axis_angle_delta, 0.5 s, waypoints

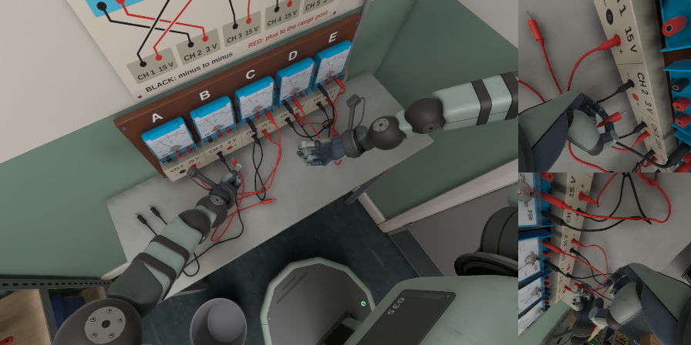R 453 -173 174, 64 77 -5, 1 -7 -100, 11, tips 14 23 90, 14 57 91, 5 36 62, -8 34 55. L 547 -61 85, 33 -93 -17, -16 -23 96, 2, tips 15 -28 90, 16 -46 91, 5 -38 53, -9 -36 47. Base. Camera 290 88 762, 29 -24 -93, -66 -75 -1

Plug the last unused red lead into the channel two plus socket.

right position: 0.0 0.0 0.0; gripper: 1.1; thumb: -0.1 0.0 0.0; index: 0.0 -0.1 0.0; middle: 0.0 0.0 0.0; ring: 0.0 0.0 0.0
left position: 2.8 -1.9 -2.6; rotation: -0.39 0.65 0.65 9.6; gripper: 0.0; thumb: 0.1 -1.2 -0.6; index: 0.2 1.1 -0.7; middle: 0.0 0.0 -0.1; ring: 0.0 0.1 0.1
base: 0.0 0.0 0.0
